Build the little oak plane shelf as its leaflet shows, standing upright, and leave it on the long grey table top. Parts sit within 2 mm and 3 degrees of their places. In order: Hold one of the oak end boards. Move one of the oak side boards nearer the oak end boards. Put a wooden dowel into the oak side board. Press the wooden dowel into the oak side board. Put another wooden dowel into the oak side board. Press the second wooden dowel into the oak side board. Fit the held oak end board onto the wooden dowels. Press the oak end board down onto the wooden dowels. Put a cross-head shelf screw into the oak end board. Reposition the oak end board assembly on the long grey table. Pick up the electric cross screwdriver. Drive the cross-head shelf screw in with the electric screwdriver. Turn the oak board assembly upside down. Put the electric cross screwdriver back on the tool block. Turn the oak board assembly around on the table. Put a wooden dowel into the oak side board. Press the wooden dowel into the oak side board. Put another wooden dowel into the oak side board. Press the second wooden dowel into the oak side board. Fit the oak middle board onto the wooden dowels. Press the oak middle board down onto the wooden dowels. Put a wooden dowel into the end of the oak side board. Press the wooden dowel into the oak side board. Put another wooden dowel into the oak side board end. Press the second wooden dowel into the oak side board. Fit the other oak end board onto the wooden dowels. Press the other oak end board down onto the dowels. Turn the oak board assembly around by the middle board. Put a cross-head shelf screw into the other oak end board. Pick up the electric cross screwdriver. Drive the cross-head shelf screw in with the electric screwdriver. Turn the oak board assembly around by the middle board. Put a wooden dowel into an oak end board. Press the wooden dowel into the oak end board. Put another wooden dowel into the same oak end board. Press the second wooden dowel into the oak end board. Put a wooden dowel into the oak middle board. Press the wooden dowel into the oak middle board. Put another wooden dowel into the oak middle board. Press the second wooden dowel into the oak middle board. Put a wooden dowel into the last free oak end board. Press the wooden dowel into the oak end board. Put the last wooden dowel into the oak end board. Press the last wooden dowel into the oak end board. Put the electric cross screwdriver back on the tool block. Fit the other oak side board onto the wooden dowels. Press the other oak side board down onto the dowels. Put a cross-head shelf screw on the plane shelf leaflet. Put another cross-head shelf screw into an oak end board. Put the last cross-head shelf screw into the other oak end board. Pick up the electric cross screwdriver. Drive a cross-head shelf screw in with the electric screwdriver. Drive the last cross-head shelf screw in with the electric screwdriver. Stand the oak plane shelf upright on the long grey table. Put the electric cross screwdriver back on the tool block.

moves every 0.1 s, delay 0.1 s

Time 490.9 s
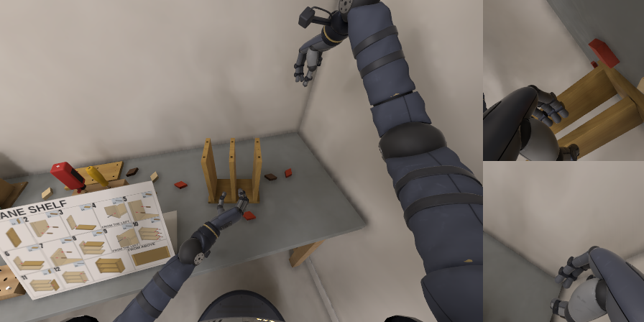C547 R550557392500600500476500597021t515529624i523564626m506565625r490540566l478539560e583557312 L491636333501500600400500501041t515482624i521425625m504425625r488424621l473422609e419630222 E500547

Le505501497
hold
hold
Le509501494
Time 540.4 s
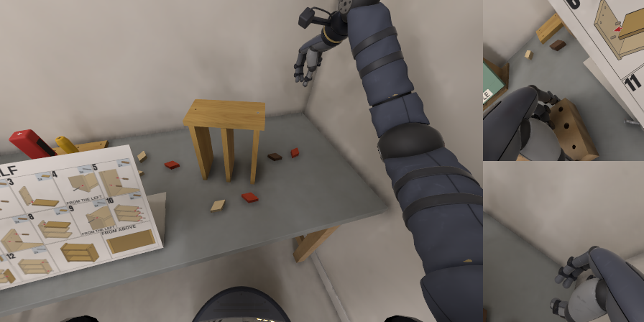C547 R550557392500600500476500597021t515529624i523564626m506565625r490540566l478539560e582557312 L317625272501600500522500402071t516512623i516394624m506457574r490460566l478460559e371549195 E500547

hold
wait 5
L500492500
L500485500
L500483500
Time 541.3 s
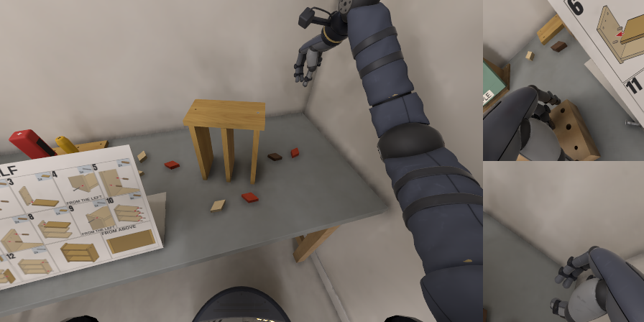C547 R550557392500600500476500597021t515529624i523564626m506565625r490540566l478539560e582557312 L317622272501600500522500402071t516512623i516394624m506457574r490460566l479461559e371549194 E500547

L500484500
L500490500
hold
hold
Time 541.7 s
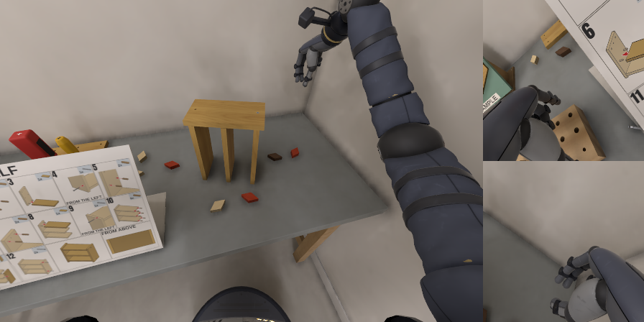C547 R550557392500600500476500597021t515529624i523564626m506565625r490540566l478539560e582557312 L317617272501600500522500402071t516512623i516394624m506457574r490460566l479461559e372547193 E500547

L502500500500504498500t499492501i499504501
L503499500499508496500t499485501i499512502
L503500500499510494500t500486499i500515501
L504500500499510494500t500489494i500514495
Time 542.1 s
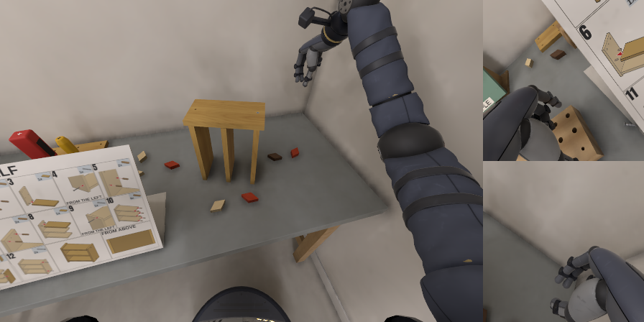C547 R550557392500600500476500597021t515529624i523564626m506565625r490540566l478539560e582557312 L318617272505600499514498401055t515501624i515403625m506457574r490460566l479461559e371548194 E500547

L504500500499510494500t500489487i500511488
L504500500499510493500t501489484i501511483
L504499500499510494500t501490488i501510488
L504499500499510494500t501488494i501510494
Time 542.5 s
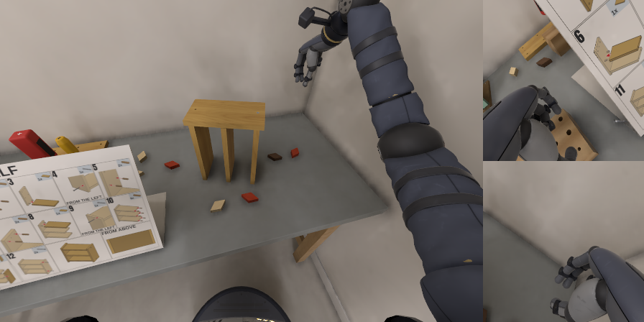C547 R550557392500600500476500597021t515529624i523564626m506565625r490540566l478539560e582557312 L320617271514599496499497400031t516485610i516421610m506457574r490460566l479461559e368551199 E500547

L504500500499510494500t501490498i501510499
L504500500499510494500t501489500i501512500
L504500500499510494500t501493500i501505500
L504500500499510494500i501505500
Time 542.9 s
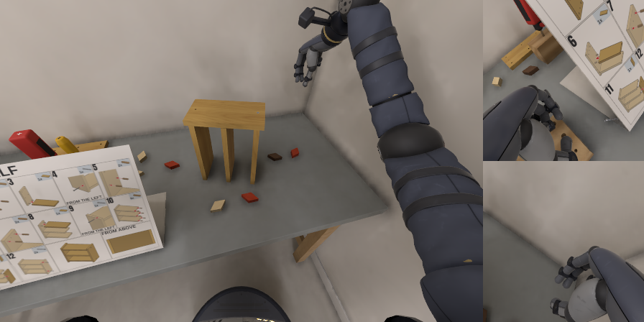C547 R550557392500600500476500597021t515529624i523564626m506565625r490540566l478539560e582557312 L322617271522597492483496402012t517473607i517434608m506457574r490460566l479461559e366553206 E500547

L504500500499510493500t500498500i500501500
L504500500499510493500t500499497i502509496m500500499r500500499l500500499
L504500500499510494500t500502500i500502500m500499500r499500500l500501500
L504500500499510494500t500496498i500505498m500500499r500500499
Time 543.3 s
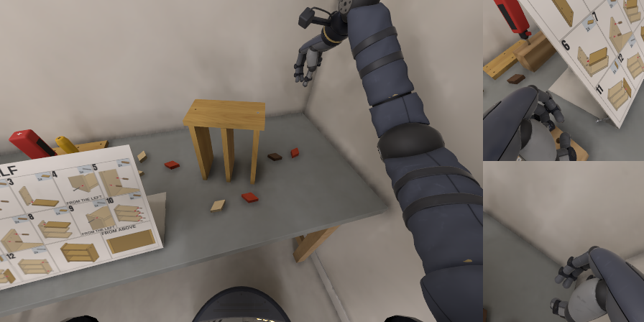C547 R550557392500600500476500597021t515529624i523564626m506565625r490540566l478539560e582557312 L324617271530594487467498405005t518469605i519440606m507457574r490460566l479461559e363554215 E500547

L505501500499510494500t502484494i502512494m500500497r500500497l500500498
L507503500499509495500t500498500i500501500m499500500r501500500l500499500
L510506500499506497500t500504502i499494503m500500501r500500501l500500501
L512509500500502498500m500500502
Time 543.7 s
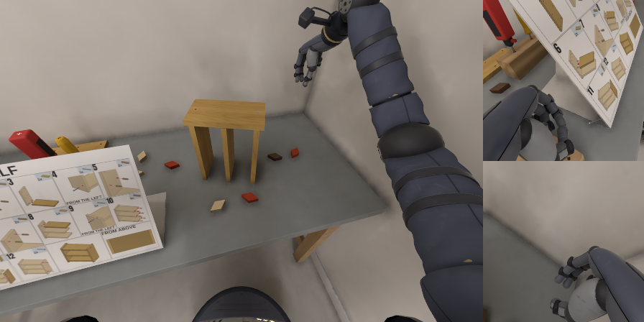C547 R550557392500600500476500597021t515529624i523564626m506565625r490540566l478539560e582557312 L327618271535592482455500411000t518462604i519445605m506457573r491460565l479461558e362555223 E500547

L512510498
L512509499500500500500
L511509500
L511509500
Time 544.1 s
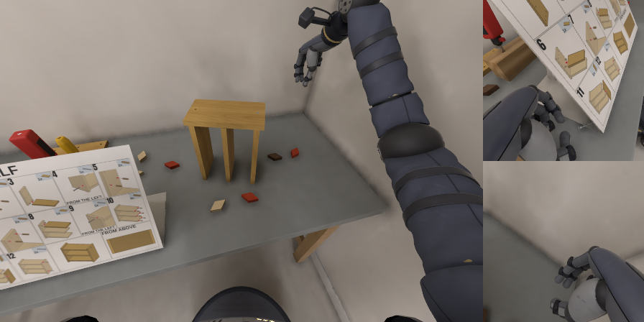C547 R550557392500600500476500597021t515529624i523564626m506565625r490540566l478539560e582557312 L332622271536591481454500411005t518468606i518438607m506457574r490460566l479461560e362555220 E500547

L511509499
L511509499
L507505499
hold
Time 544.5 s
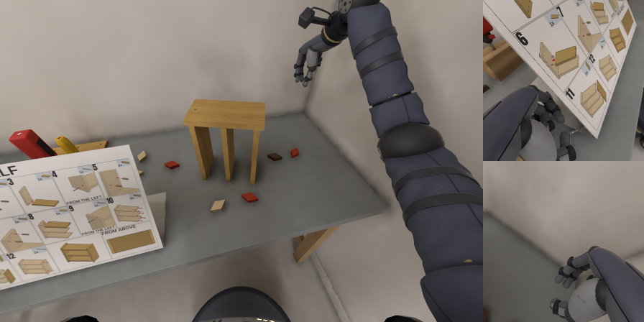C547 R550557392500600500476500597021t515529624i523564626m506565625r490540566l478539560e582557312 L337626270536591481454500411005t518468606i518438607m506457574r490460566l479461560e363555217 E500547

hold
L500500501
L500501500
L502505499
L504510498
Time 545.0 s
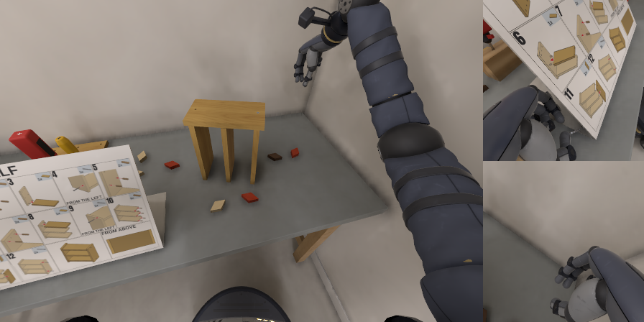C547 R550557392500600500476500597021t515529624i523564626m506565625r490540566l478539560e582557312 L337626270536591481454500411005t518468606i518438607m506457574r490460566l479461560e363555216 E500547

L505512497
L505512497
L503510498
L501508499
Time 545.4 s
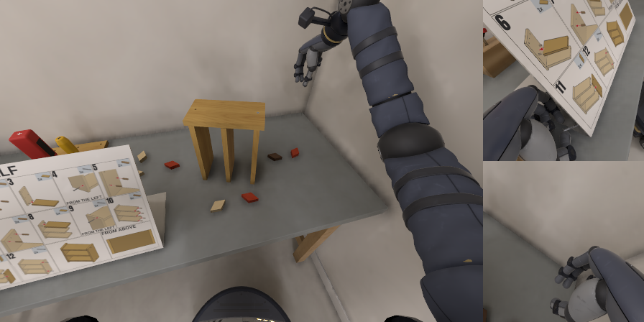C547 R550557392500600500476500597021t515529624i523564626m506565625r490540566l478539560e582557312 L339631269536591481454500411005t518468606i518438607m506457574r490460566l479461560e363555216 E500547

L500505500
hold
Li499498503
hold
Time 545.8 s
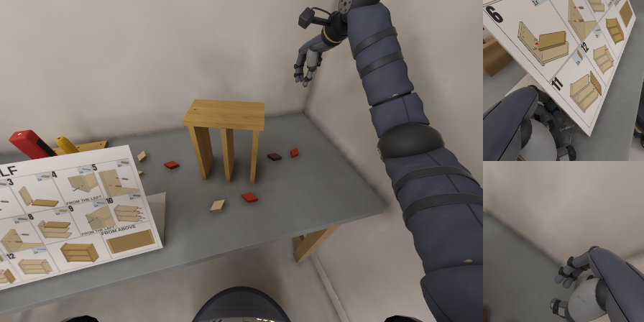C547 R550557392500600500476500597021t515529624i523564626m506565625r490540566l478539560e582557312 L339633270536591482454501411004t518468606i519440606m506457574r490460566l479461560e362556217 E500547

Lt499496501i499501503
Li500503502
Lt500496500
Lt500497500i500504501
Li500504501
